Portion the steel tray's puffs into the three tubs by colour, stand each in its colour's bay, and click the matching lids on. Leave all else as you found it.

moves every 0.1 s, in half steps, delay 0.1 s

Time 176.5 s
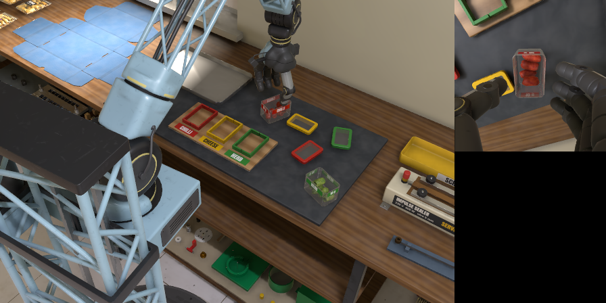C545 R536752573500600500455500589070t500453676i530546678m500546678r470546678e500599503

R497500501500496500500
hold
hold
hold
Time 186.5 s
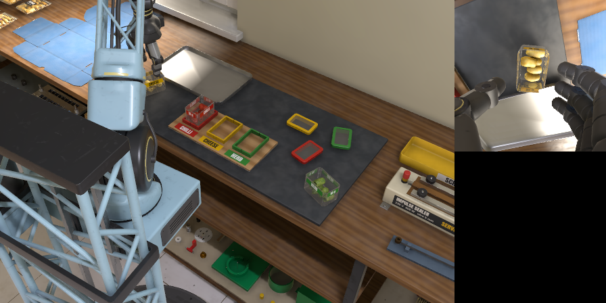C545 R432750608500600500448500586073t500451676i530547678m500547678r470547678e445601526

R500504500
hold
hold
R501514498
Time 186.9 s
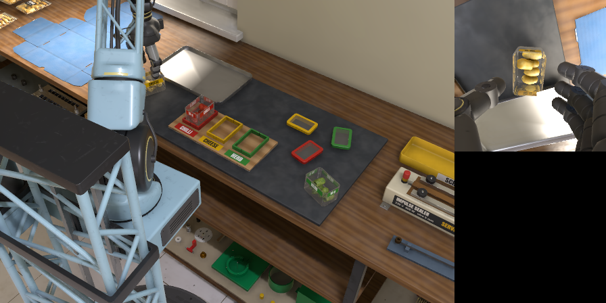C545 R431752608500600500450500586073t500451676i530547678m500547678r470547678e445603527

R500530496500502500500
R500544496
R499544497
R501536498
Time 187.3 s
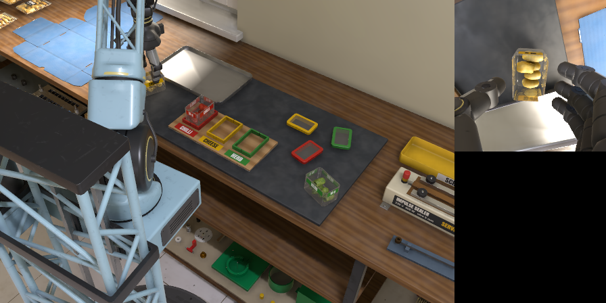C545 R431757608500600500450500587073t500451676i530547678m500547678r470547678e444605529

R500520500
R501508498
hold
hold
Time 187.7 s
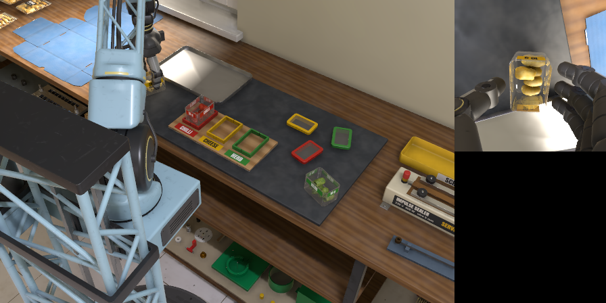C545 R431762608500600500450500587073t500451676i530547678m500547678r470547678e444608531

hold
Rt500504500i500497500m500497500r500497500
Rt500505500i500495500m500495500r500495500
Rt500505500
Rt500505500i500495500m500495500r500495500
Rt500505500i500495500m500495500r500495500
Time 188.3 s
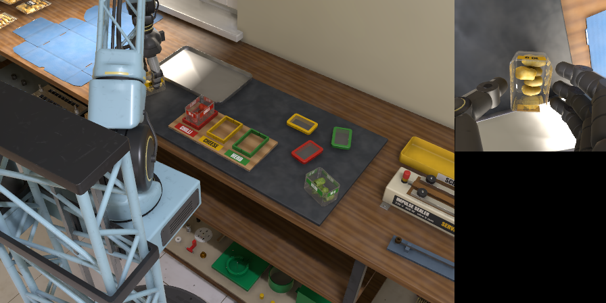C545 R432762608500600500450500587066t500454676i530544678m500544678r470543678e444608531

Rt500505500i500495500m500495500r500495500
Rt500505500i500495500m500495500r500495500
Rt500505500i500495500m500495500r500495500
Rt500505500i500495500m500495500r500495500
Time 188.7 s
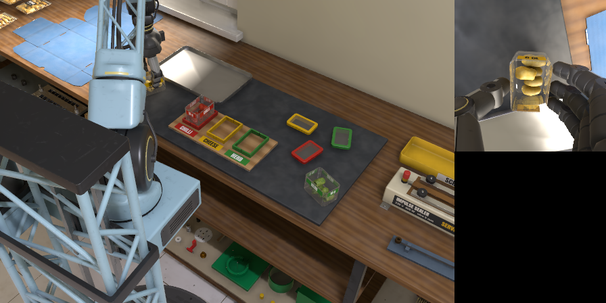C545 R432762608500600500450500587056t500459676i530538678m500538678r470538678e444608531

Rt500501500i500499500m500499500r500499500
Rt500504499i500499500m500499500r500499500
Rt500507498i500498499m500498499r500498499
Rt500509498i500496499m500496499r500496499
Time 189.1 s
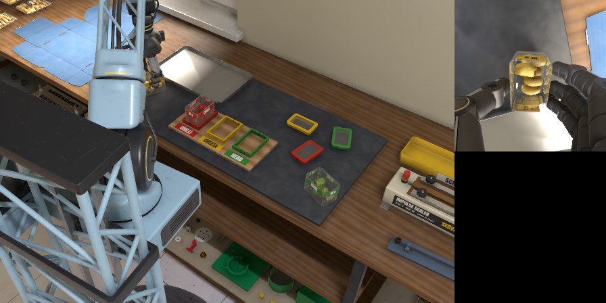C545 R432762608500600500450500587053t500460676i530537678m500537678r470537678e444608531

hold
R500494500i500495499r500495499
R500486500
R500470500
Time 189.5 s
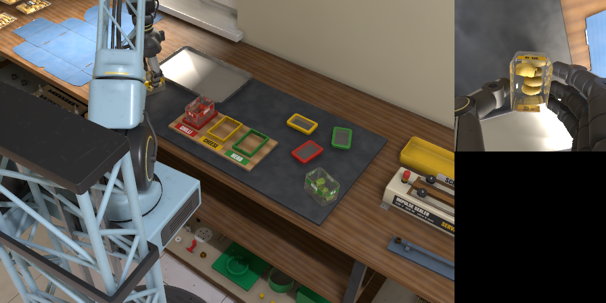C545 R432762608500600500450500587052t500461676i530537678m500537678r470536678e444608531

R500452500
R504430497500498500500
R509412491500494500500
R529416475500490500500
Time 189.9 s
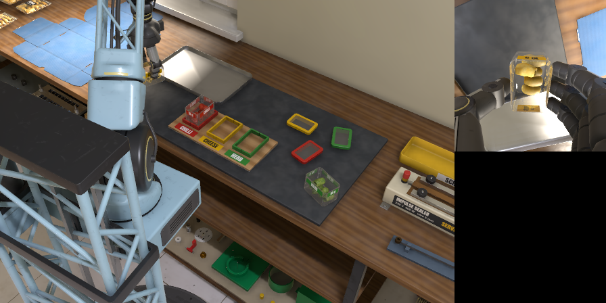C545 R432751607500600500449500586052t500461676i530537678m500537678r470536678e445602527

R556438450498488499500
R578466430498488499500
R586486423500486500500
R588496420499486502500
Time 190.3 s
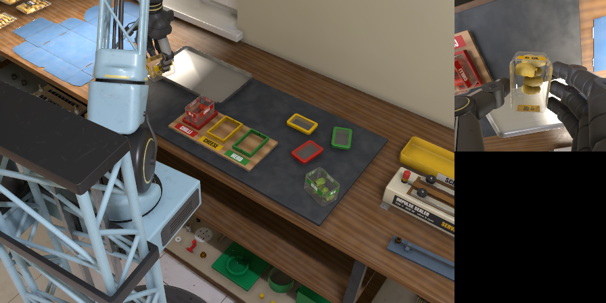C545 R444739597500600501442500582052t500461676i530537678m500537678r470536678e451591515

R588500420497486501500
R588500420500484500500
R588500420502484501500
R589500418504486502500
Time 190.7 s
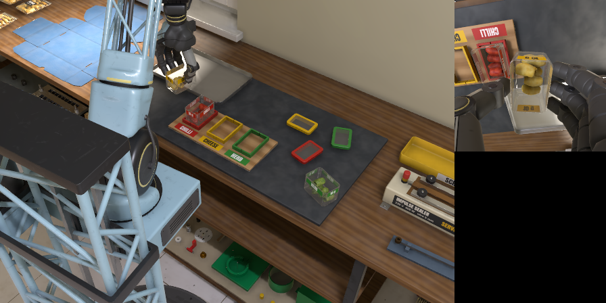C545 R463739580500600501433499574052t500461676i530537678m500537678r470536678e462584505

R590500421504486500500
R588498420504486500500
R588500420504486500500
R583510424504488502500
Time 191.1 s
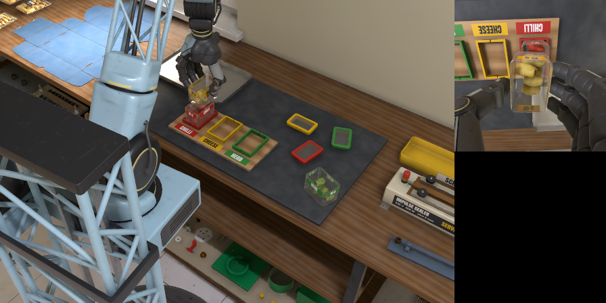C545 R481739563499600505426496567052t500461676i530537678m500537678r470536678e472579493

R572530434504488502500
R552548453506492501500
R528558474506496501500
R511550488504498500500
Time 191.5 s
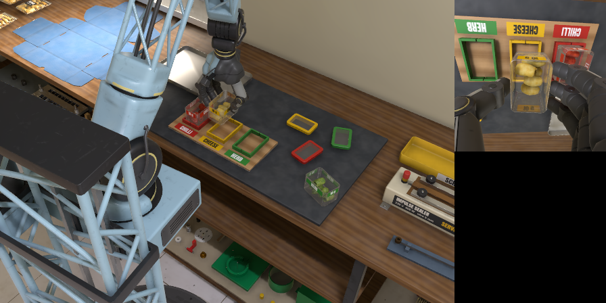C545 R495746551497600509421492561052t500461676i530537678m500537678r470536678e484579486

R504534497504500500500
R501518498
R498506499502500501500
hold
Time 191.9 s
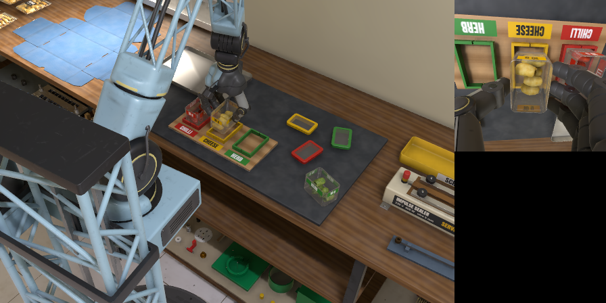C545 R496753551496599511421490560052t500461676i530537678m500537678r470536678e489583489

R500500500
hold
R500506500502500501500
R500516500
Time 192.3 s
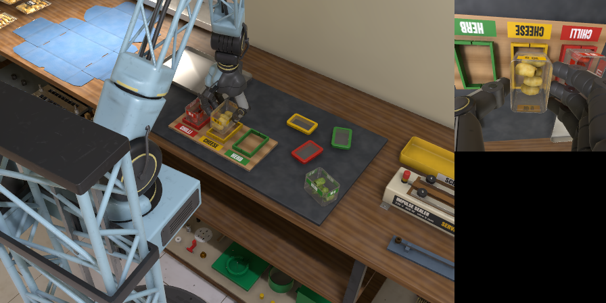C545 R496753551496599512421490560052t500461676i530537678m500537678r470536678e489583489

R501520498502500501500
R500514500
R499504497
R501500494
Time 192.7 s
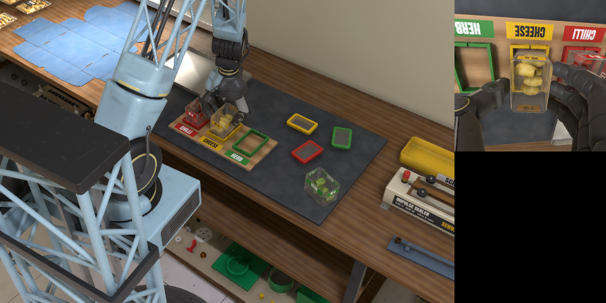C545 R496756551495599513421489560052t500461676i530537678m500537678r470536678e491585491

R502500492
R501500494
R498504499495500497500
R498508504488500496500
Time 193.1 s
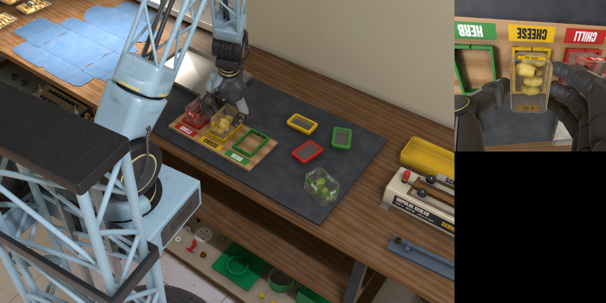C545 R496757549496599513421489560052t500461676i530537678m500537678r470536678e491584490

R498512508485500494500
R497514510485500494500
R497514510488500496500
R499514506
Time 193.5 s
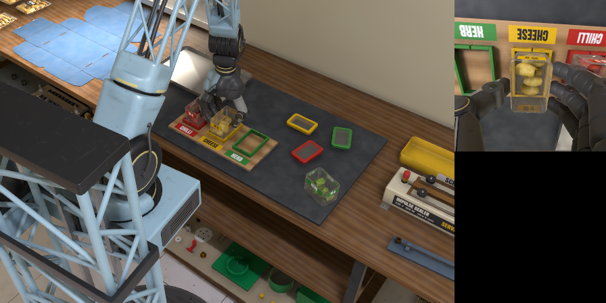C545 R495759551499600503421497561052t500461676i530537678m500537678r470536678e486587497

R501510503498500499500
hold
R501504498
R501504498
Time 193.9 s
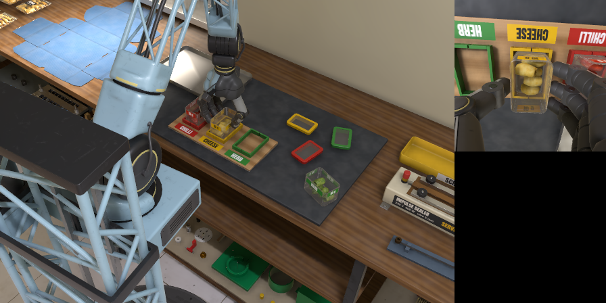C545 R495760552499600501421499561052t500462676i530537678m500537678r470536678e485588500

hold
Rt500504500i500498500m500498500r500498500
Rt500501500i500499500m500499500r500500501
Rt500499500i500501500m500501500r500501500
hold
Rt500499500i500501500m500501500r500501500
Rt500499500i500501500m500502500r500501500
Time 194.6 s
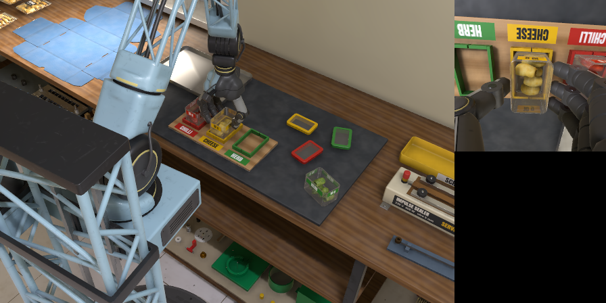C545 R495761552499600501421499561054t500460676i530538678m500538678r470538678e485588501

Rt500495500i500505500m500505500r500505500
Rt500495500i500504500m500504500r500504500
Rt500496500
hold
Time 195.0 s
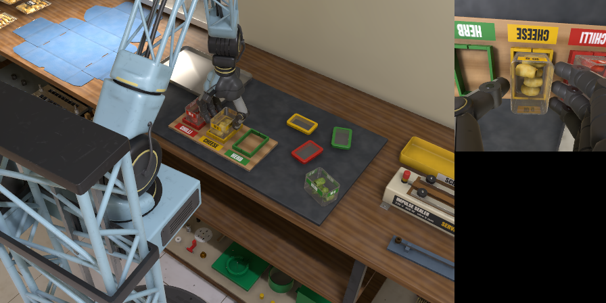C545 R495761551499600501421499561062t500457676i530542678m500542678r470541678e485588501

R500488500t500497500i500503500m500503500r500503500
R500470500t500495500i500505500m500505500r500506500e485482481
R509448491500510500500t500495500i500505500m500505500
R523436478500528500500
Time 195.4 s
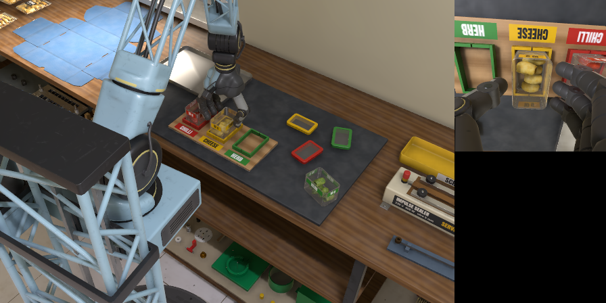C545 R495757551499600501421499561068t500453676i530545678m500545678r470545678e484587499

R546442456500544500500
R572464434499552502500
R587486417497558501500
R595498410497564501500
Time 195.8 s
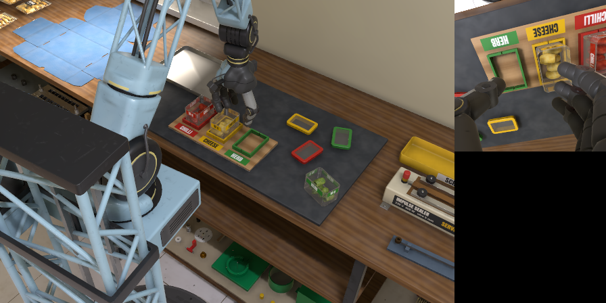C545 R507747541500600501445499583073t500451676i530547678m500547678r470547678e482579487

R594500412498566499500
R594500412498570499500
R594500412498572499500
R593500411498572499500
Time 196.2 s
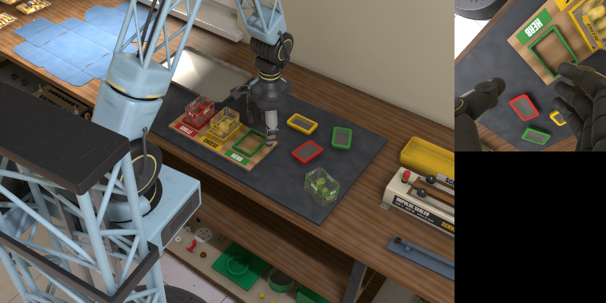C545 R527747522500600501491499600073t500451676i530547678m500547678r470547678e488578480

R593500411498570499500
R593500411498570499500
R591500415498568499500
R585500421499564497500
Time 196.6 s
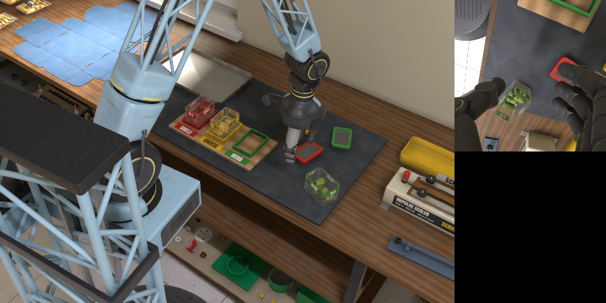C545 R546747504500600500542500591073t500451676i530547678m500547678r470547678e494578475

R573506430499560497500
R560514443498556499500
R543520462500546500500
R522524480500532500500
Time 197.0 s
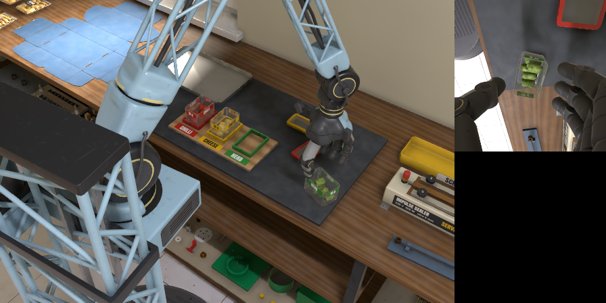C545 R561749490500600500576500565073t500451676i530547678m500547678r470547678e501581473

R508518493498518499500
R501510498
hold
hold
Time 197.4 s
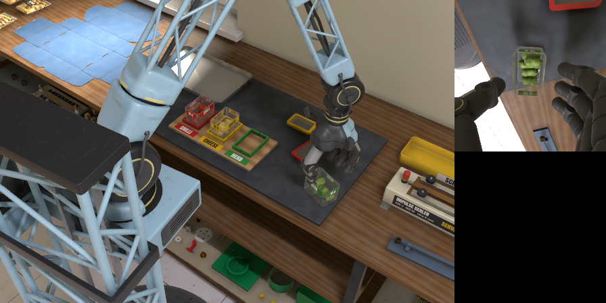C545 R563752489500600500583500555073t500451676i530547678m500547678r470547678e505584475

hold
R497514501
R495530497
R496544498
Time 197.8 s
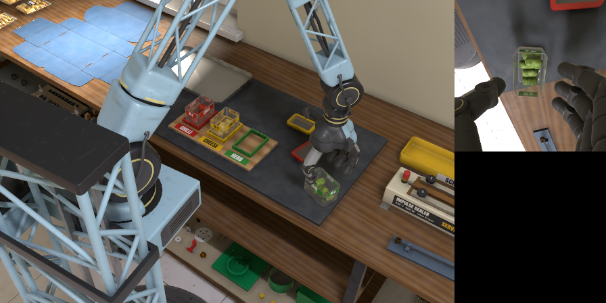C545 R562754489500600499583500556073t500451676i530547678m500547678r470547678e505585475

R498546499
R500536500
R498522499
R500508500
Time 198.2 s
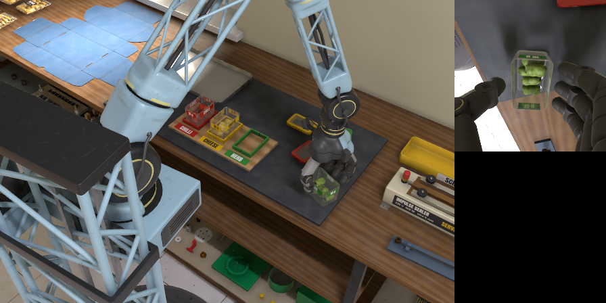C545 R562762489500600499583501556073t500451676i530547678m500547678r470547678e511590477

hold
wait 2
Rt500504500i500497500m500497500r500496500
Rt500505500i500495500m500495500r500495500
Rr500495500
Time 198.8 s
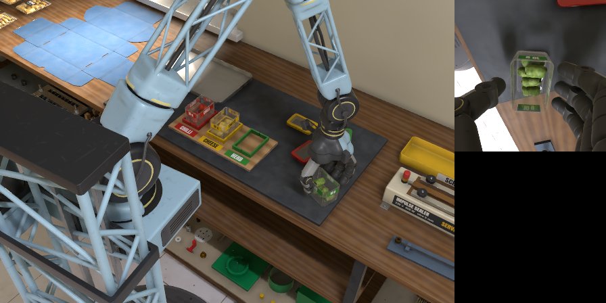C545 R562763489500600499583500556071t500452676i530546678m500546678r470546678e512590477

Rt500505500i500495500m500495500r500495500
Rt500505500i500495500m500495500r500495500
Rt500505500i500495500m500495500r500495500
Rt500505500i500495500m500495500r500495500
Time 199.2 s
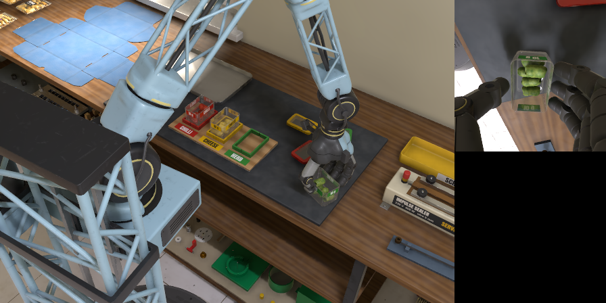C545 R562763489500600499583500556060t500457676i530540678m500540678r470540678e512590477

Rt500505500i500495500m500495500r500495500
Rt500505500i500495500m500495500r500494500
Rt500501500i500500501m500499500r500499500
Rt500504499i500499499r500499499
Rt500507498i500498499m500498499r500497499
Rt500509498i500496499m500496499r500496499
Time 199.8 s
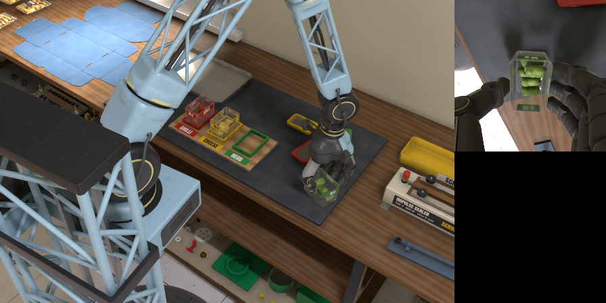C545 R562763489500600500583500556053t500460676i530537678m500537678r470537678e512590477

hold
R500496500i500495499r500495499
R500488500m500495499e490492502
R500474500e480484499
R500458500e470474493
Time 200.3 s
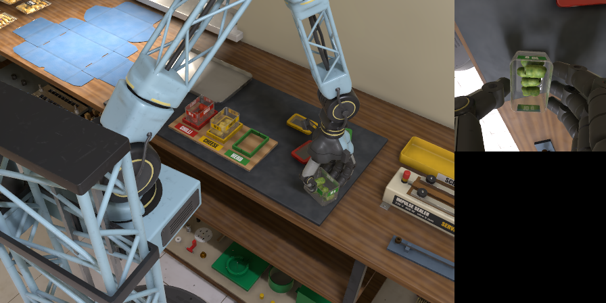C545 R562762489500600499583500556052t500461676i530537678m500537678r470536678e511590477

R499442502501490498500e459464483
R496426503500472500500e452456470
R486422513500456500500e445454466
R470428531500446500500e443458472
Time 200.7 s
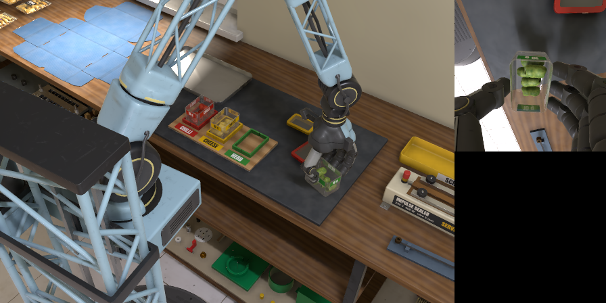C545 R562750489501600500578500563052t500461676i530537678m500536678r470536678e503583474

R451450553499440502500e449468484
R438474565499434502500e463482496
R434494569499430502500
R433500571502426501500
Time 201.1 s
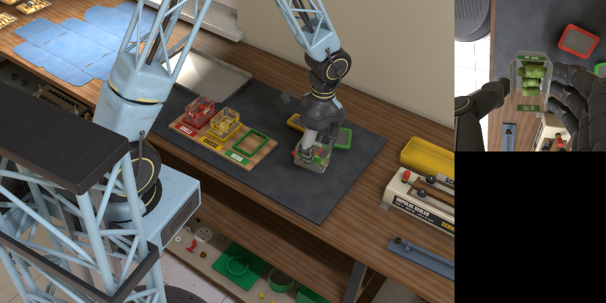C545 R553739498501600500544500590052t500461676i530537678m500536678r470536678e493576470

R432500572502426501500
R431500570504426502500
R430500572505426503500
R431500570508428502500
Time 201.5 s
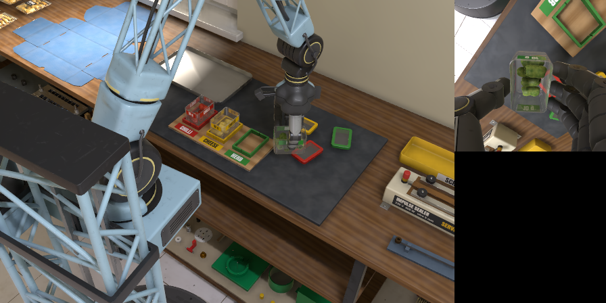C545 R538739513500600501491499600052t500461676i530537678m500536678r470536678e489574471

R433502571509430500500
R433504571509434500500
R438516562507440499500
R449538550507446499500
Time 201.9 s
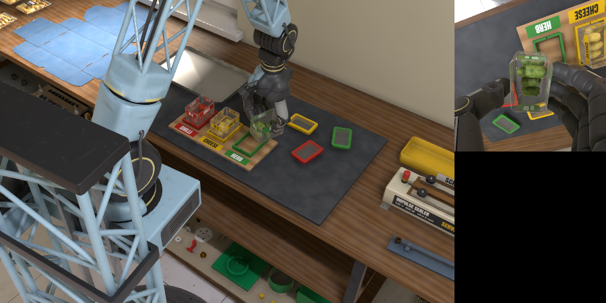C545 R524740528499600505443495582052t500461676i530537678m500536678r470536678e489574472

R466552534506460501500
R483554518508478502500
R494544506508490502500
R498528499508498502500
